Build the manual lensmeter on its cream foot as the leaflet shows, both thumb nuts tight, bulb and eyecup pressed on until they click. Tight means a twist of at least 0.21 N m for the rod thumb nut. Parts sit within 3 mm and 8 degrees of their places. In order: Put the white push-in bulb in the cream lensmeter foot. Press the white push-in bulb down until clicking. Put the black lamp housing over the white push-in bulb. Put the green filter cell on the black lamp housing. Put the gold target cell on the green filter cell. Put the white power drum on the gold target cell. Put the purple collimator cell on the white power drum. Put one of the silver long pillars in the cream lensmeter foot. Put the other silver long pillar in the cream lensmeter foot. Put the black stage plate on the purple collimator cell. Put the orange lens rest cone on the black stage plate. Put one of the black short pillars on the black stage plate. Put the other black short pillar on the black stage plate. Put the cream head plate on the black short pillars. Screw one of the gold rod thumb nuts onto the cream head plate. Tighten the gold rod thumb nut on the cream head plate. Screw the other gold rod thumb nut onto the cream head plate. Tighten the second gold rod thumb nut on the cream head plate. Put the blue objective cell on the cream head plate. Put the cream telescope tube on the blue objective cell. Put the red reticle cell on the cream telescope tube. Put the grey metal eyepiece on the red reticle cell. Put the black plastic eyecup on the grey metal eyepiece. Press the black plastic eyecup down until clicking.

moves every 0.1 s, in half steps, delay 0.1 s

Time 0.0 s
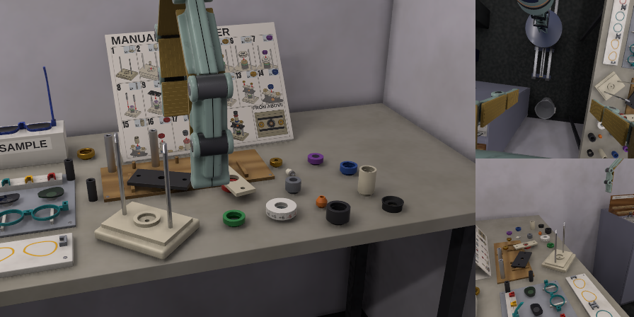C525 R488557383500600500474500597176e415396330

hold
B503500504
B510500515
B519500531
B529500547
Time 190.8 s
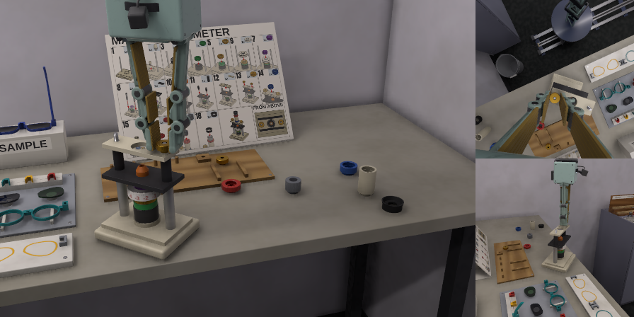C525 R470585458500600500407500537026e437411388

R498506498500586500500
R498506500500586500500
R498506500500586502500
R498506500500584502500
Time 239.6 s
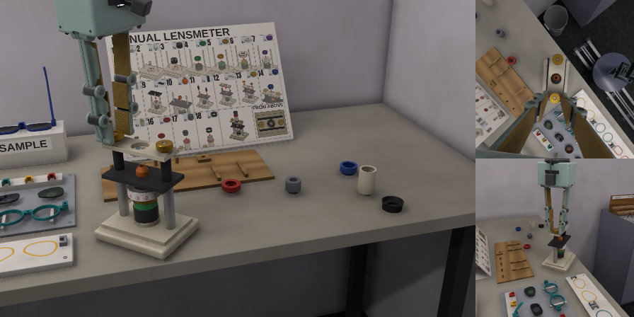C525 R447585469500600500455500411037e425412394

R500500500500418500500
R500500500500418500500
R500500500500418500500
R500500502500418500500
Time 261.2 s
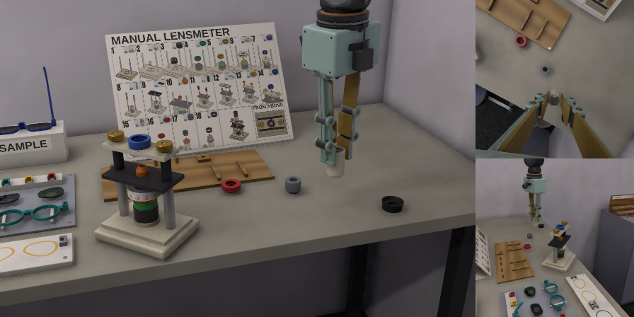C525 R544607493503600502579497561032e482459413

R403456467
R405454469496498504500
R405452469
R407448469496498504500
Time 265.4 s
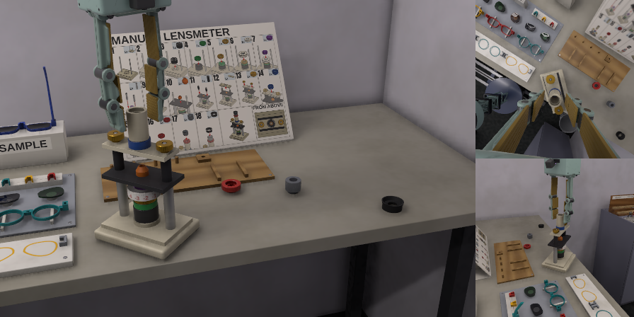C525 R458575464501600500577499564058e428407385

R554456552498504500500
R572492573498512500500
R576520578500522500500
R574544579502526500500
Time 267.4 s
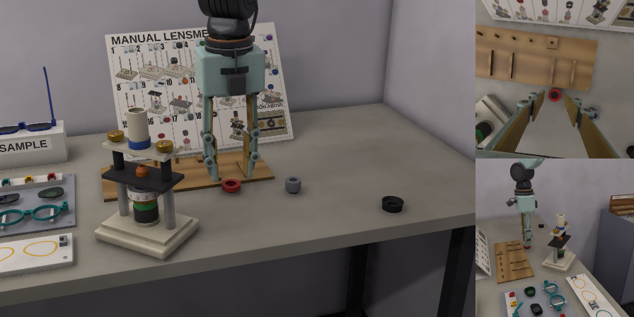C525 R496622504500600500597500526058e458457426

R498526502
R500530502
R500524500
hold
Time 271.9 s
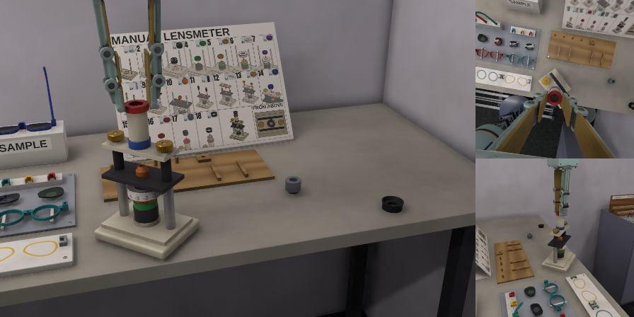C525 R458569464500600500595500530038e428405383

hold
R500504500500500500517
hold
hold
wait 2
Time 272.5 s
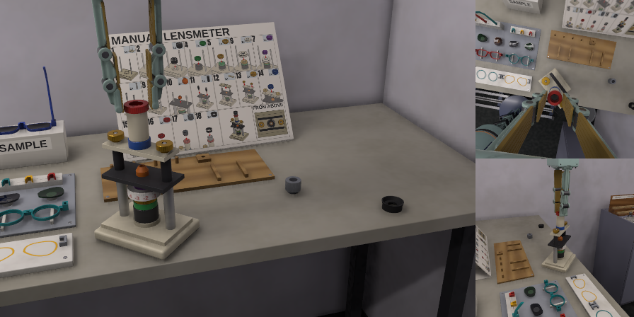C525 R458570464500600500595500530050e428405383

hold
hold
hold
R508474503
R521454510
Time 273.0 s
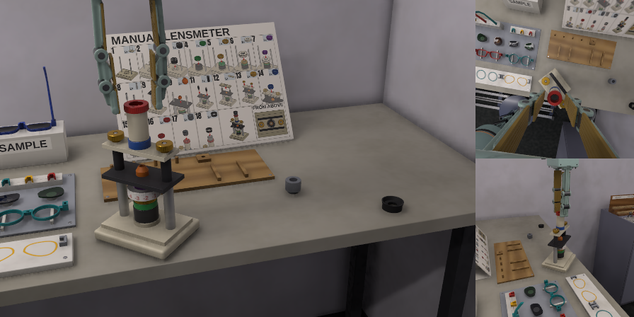C525 R458570464500600500595500530056e428405383

R554458524500502500500
R583486542
R600516550500502500500
R596534549
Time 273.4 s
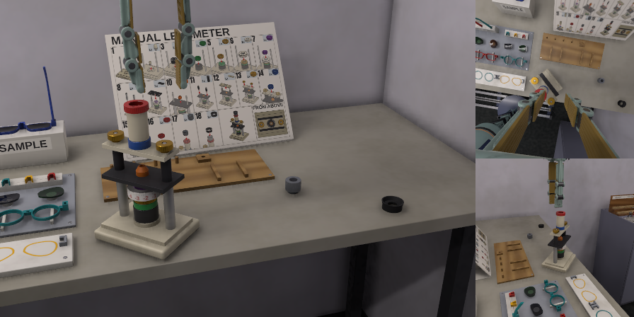C525 R471563470499600500596501529056e432406383

R592548549502504498500
R590556551
R588562549
R586564548
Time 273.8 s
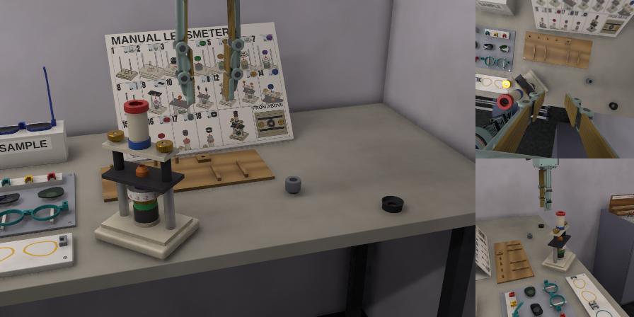C525 R490573480498600499596502528056e445418395

R584566548
R582568548504502496500
R582572546
R580576544
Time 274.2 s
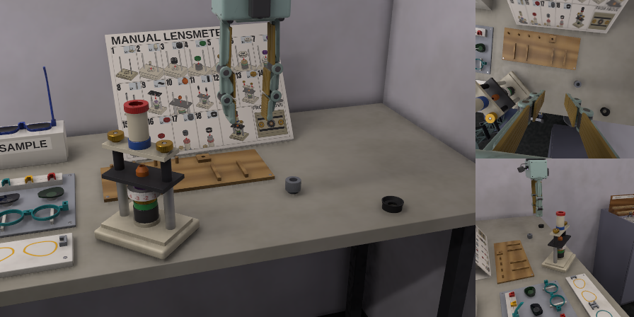C525 R507587490498600499596502527056e457433406

R575580542
R569584541504502496500
R559590536
R548594528
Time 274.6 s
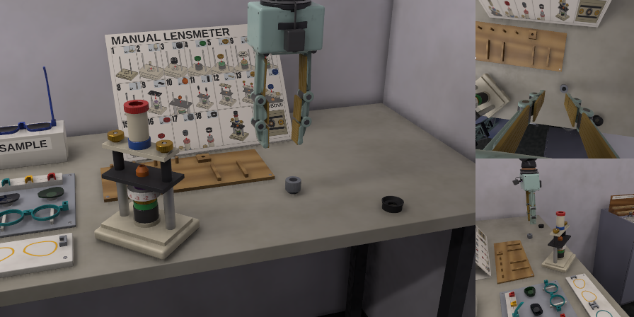C525 R522603499499600499597502526056e469451416

R533582517
R517564509
R506534504
hold
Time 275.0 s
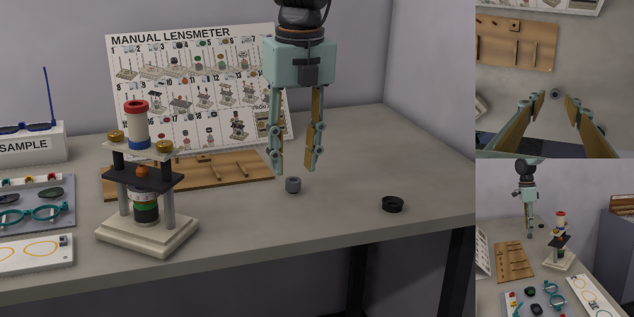C525 R527618502499600499597501526056e475465422

hold
hold
R498518500500500500494
R498536500
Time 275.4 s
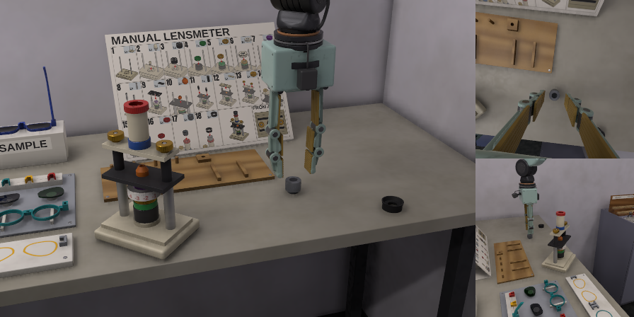C525 R527619502500600500597500526056e475465422

R500542500
R500532500
R500516500
R500508500
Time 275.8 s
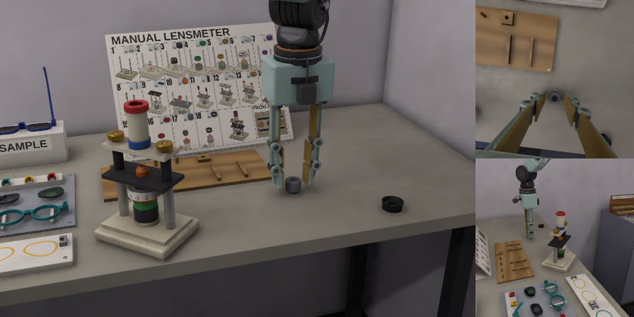C525 R527626502500600500597500526049e476470424

hold
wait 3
R500500500500500500460
R500500500500500500460
R500500500500500500460
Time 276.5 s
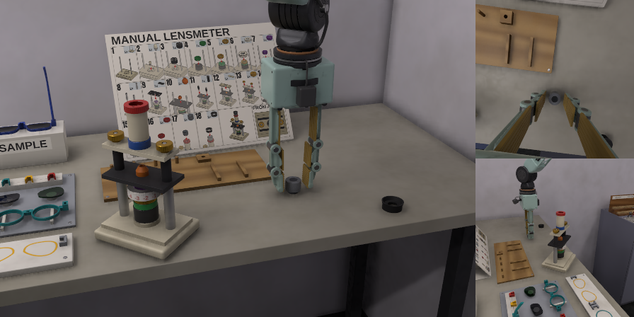C525 R527627502500600500597500526049e476470424

R500500500500500500460
R500500500500500500468
hold
hold
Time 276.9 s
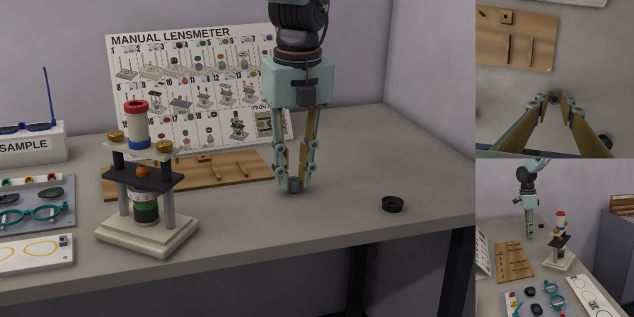C525 R527627502500600500597500526030e476470424

hold
R494470498
R485442493
R464420481
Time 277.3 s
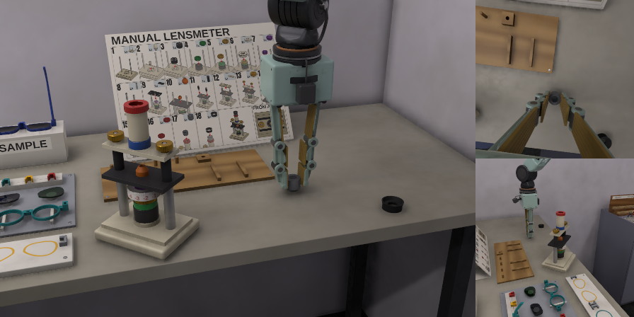C525 R527623502500600500597500526030e476468423

R444422470
R427424462
R421426458496498500500
R420432456
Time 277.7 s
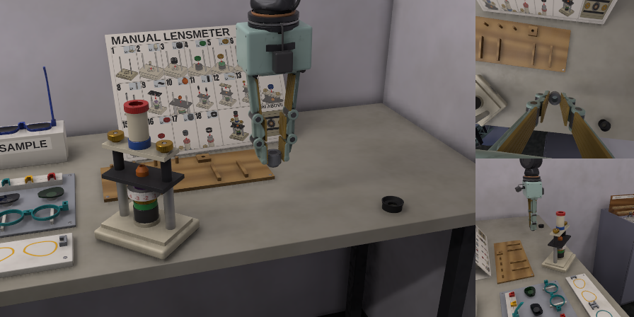C525 R514607495502600502597498526030e467451416

R420432456
R422428456496498504500
R422428456
R427424458
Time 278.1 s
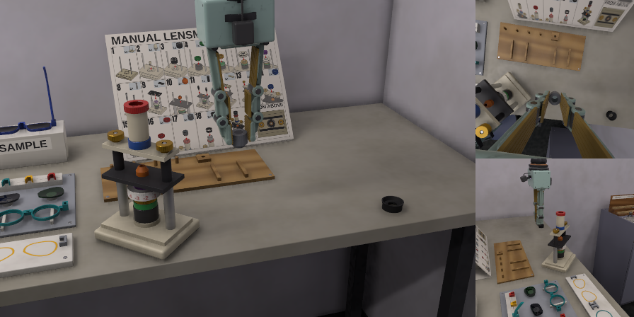C525 R498592486502600502596497527030e455433407

R431420459
R435416459496498504500
R437416459
R435418459496498504500
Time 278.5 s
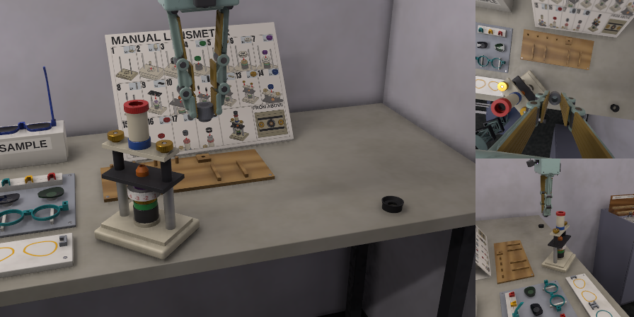C525 R483576477502600502596498528030e443418395

R429424457
R420444454496498502500
R414466454496496504500
R427494464
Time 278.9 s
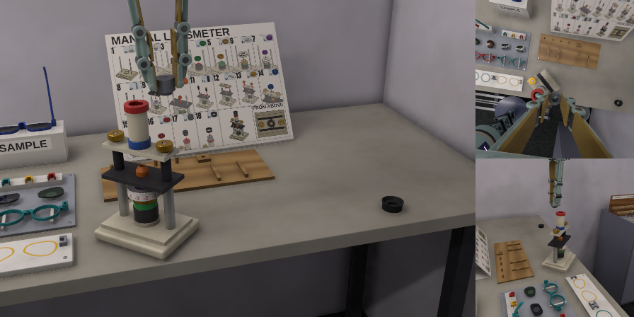C525 R468562468502600502596498529030e432406382

R450514476
R475516488
hold
hold
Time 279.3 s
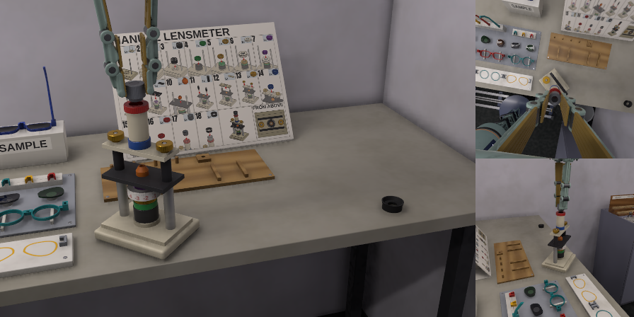C525 R458563463500600500595500530030e426402378

hold
hold
hold
R500506500
R500510502
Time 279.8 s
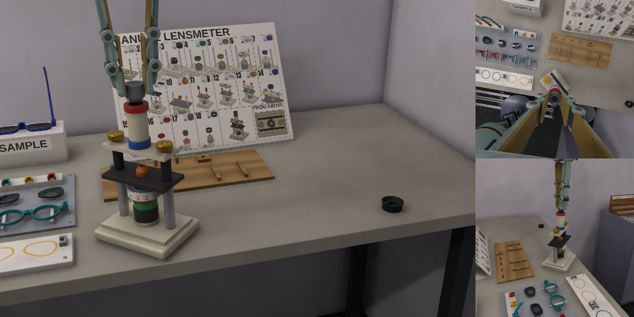C525 R458563463499600500595500530030e426403379

R500512502
R500510500
R500510500500500498500
R500510500
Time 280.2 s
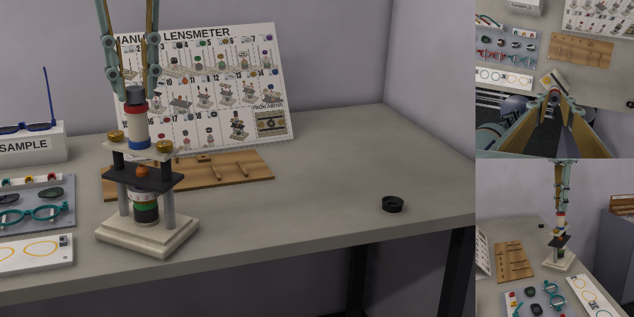C525 R458565463499600500595501530030e427403380

R498508500
hold
hold
R500506500500500500528
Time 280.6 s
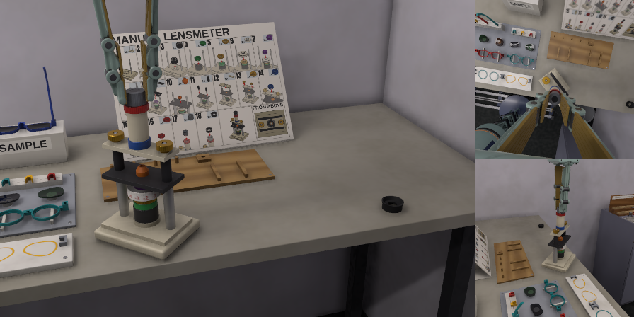C525 R458566464500600500595500530030e427404381

hold
hold
hold
hold
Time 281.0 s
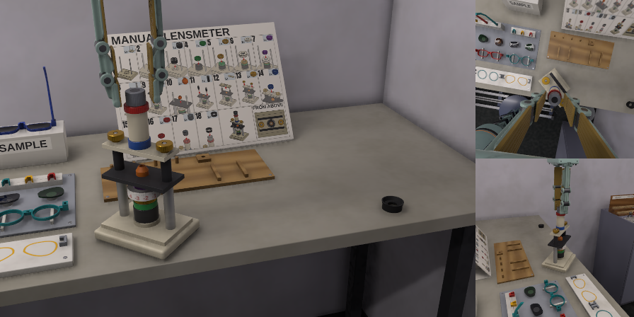C525 R458567464500600500595500530056e427404381

hold
hold
hold
R502470500
R510444501
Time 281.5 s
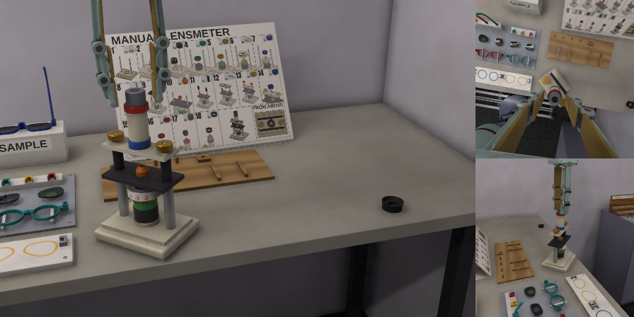C525 R458567464500600500595500530058e427404381

R542442505
R579470514
R604506520498502502500
R608530520
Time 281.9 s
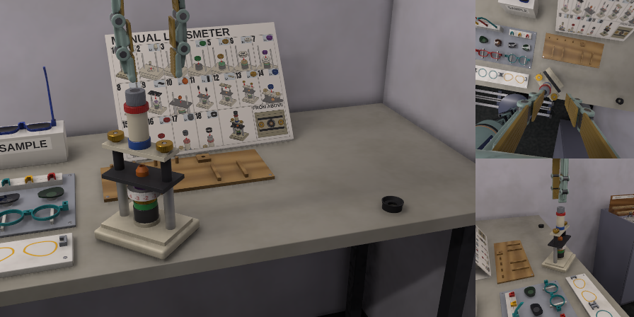C525 R469557465500600500595500530058e429402377

R606550520
R602560518500502498500
R600562516502502496500
R598564517
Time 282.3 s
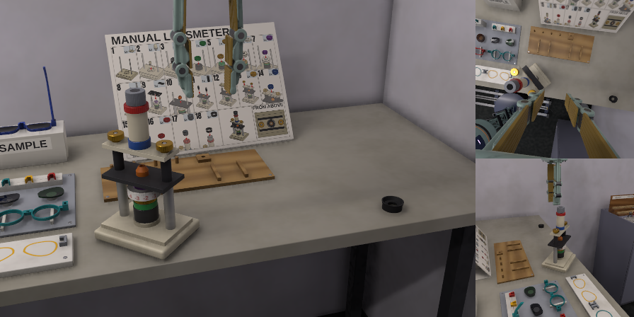C525 R491567469498600499596502529058e443412386

R596566517
R598566517502502496500
R598566517
R598564517
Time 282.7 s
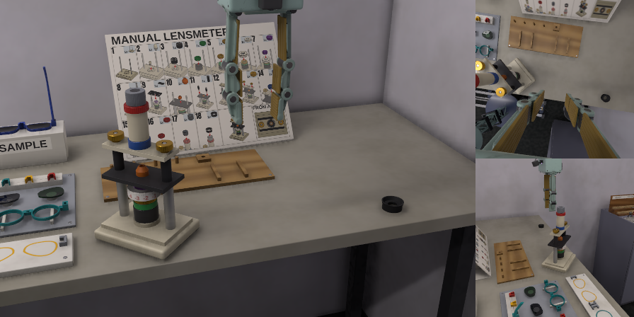C525 R510580473498600499596502528058e457423394

R598564517
R600564518
R602562518504502496500
R600560518
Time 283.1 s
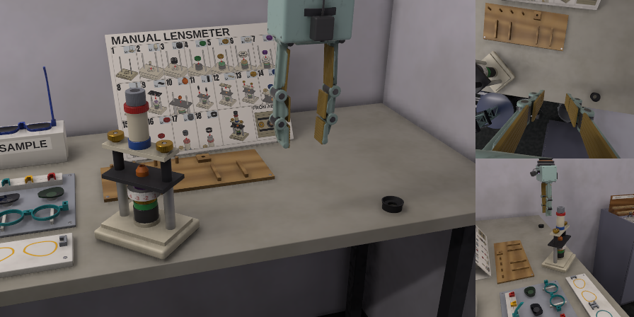C525 R531593477498600499596502528058e472437401

R602558516
R602558518
R604558518502502494500
R602558518
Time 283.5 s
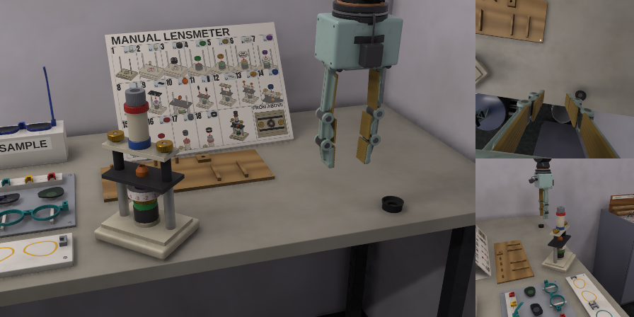C525 R551604480498600499596502527058e486454405

R598562517
R591564515
R567562513504502496500
R541552507
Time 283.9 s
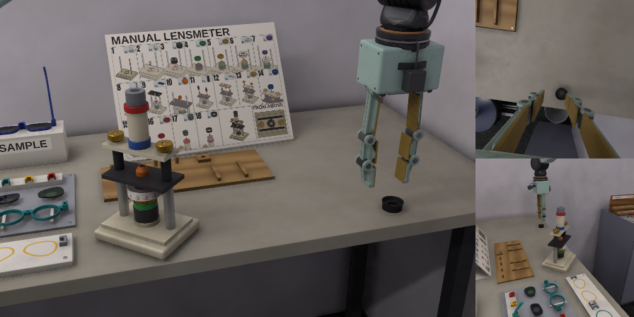C525 R570616484499600498596502526059e498474409

R518532503
hold
hold
hold
